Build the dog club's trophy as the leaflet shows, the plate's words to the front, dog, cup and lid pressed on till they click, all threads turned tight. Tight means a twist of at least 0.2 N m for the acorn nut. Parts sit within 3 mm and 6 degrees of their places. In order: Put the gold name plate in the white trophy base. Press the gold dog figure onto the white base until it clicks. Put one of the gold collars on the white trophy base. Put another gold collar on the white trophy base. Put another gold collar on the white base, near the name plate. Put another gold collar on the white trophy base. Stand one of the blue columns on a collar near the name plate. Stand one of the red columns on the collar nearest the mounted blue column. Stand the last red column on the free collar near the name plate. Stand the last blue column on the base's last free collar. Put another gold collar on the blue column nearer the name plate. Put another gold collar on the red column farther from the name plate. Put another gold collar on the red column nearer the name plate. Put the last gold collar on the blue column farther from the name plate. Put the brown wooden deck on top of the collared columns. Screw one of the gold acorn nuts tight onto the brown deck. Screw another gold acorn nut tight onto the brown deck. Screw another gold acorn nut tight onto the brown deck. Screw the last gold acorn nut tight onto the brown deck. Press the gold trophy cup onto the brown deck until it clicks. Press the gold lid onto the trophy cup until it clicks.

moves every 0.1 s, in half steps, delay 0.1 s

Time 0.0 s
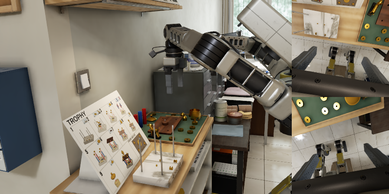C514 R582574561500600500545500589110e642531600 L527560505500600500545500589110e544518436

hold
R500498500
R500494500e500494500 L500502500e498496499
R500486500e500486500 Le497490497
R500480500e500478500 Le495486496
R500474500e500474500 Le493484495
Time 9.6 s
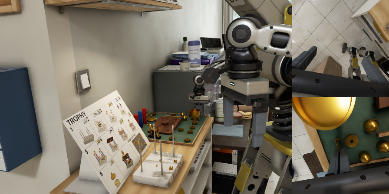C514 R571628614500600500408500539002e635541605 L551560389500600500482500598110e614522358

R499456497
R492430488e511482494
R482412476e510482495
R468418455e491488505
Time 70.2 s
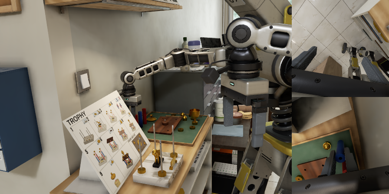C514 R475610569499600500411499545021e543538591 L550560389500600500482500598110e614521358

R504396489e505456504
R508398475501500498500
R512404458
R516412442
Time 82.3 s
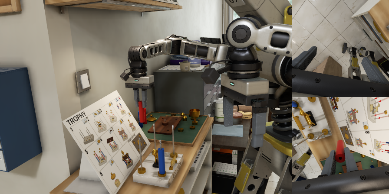C514 R491578513500600500411500545021e532521573 L550560389500600500482500598110e614521358

R495482397
R498482396
R498482396e487488402
R497482398e494488401
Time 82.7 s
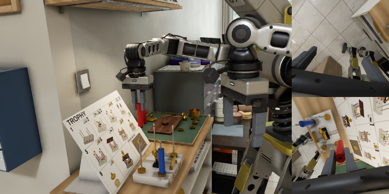C514 R491574490500600501411500545021e526520553 L550560389500600500482500598110e614521358

R497482411e500494412
R496490428e504500424
R497504454
R500516478
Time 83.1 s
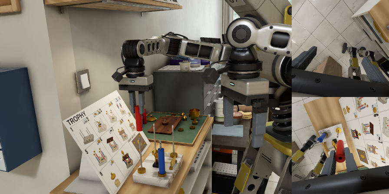C514 R490571471500600500411500545021e526518533 L550560389500600500482500598110e614521358

R500514496
hold
hold
hold
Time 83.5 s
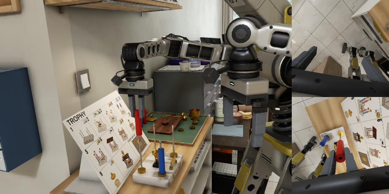C514 R490573468500600500411500545021e526520531 L550560389500600500482500598110e614521358

R500510500
R500518500498500499500
R500522500
R500518500
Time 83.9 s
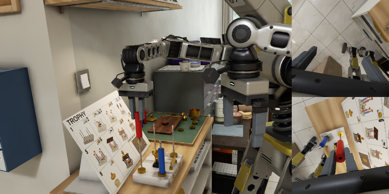C514 R490576468500600499411500545021e525521531 L550560389500600500482500598110e614521358

R500510500
hold
hold
R499520502
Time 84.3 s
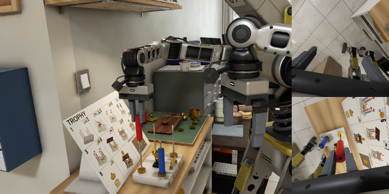C514 R490577468500600499411500545021e525522531 L550560389500600500482500598110e614521358

R500544500
R500570500
R500588500e494540498
R500594500e497542497
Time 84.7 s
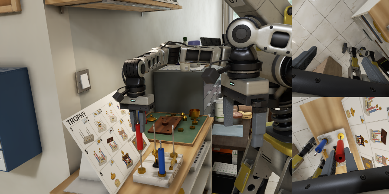C514 R490589468500600500411500545021e524527531 L550560389500600500482500598110e614521358

R500586500e498544495
R500564500e498536495
R500540500e500518496
R500520500
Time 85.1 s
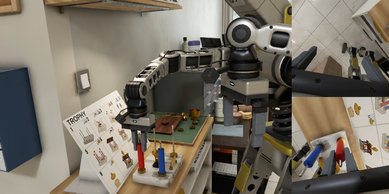C514 R490605468500600500411500545021e524536530 L550560389500600500482500598110e614521358

hold
hold
hold
R500500500500500500513
hold
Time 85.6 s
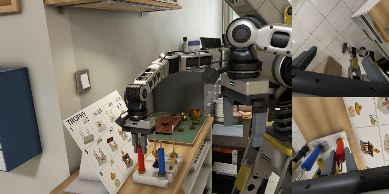C514 R490607468500600499411500545021e524537530 L550560389500600500482500598110e614521358

hold
hold
R500488500
R500470500
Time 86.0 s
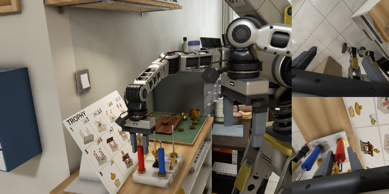C514 R490607468500600500411500545034e524537530 L550560389500600500482500598110e614521358

R500444500
R500422500
R500422506
R502442518
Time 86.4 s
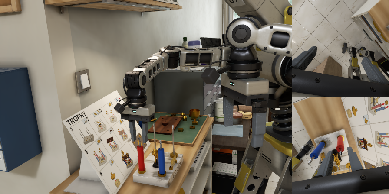C514 R490593468500600499411500545034e524531531 L550560389500600500482500598110e614521358

R501470541e499474540
R499490568
R501504591
R501508601
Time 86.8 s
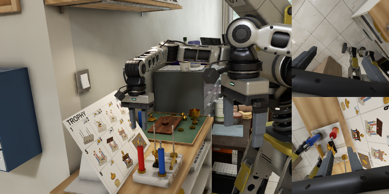C514 R490588479500600499411500545034e524526541 L550560389500600500482500598110e614521358

R501508606
R501508606e521496590
R501508606
R499506605
